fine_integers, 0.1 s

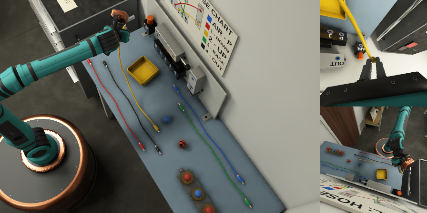R 710 -49 250, 65 38 -66, -50 86 1, 13. Camera 160 -844 1600, 28 27 -92, 72 -69 2
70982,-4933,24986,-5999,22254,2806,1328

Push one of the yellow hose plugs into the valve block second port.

72239,-9375,25259,-3204,22614,1444,3
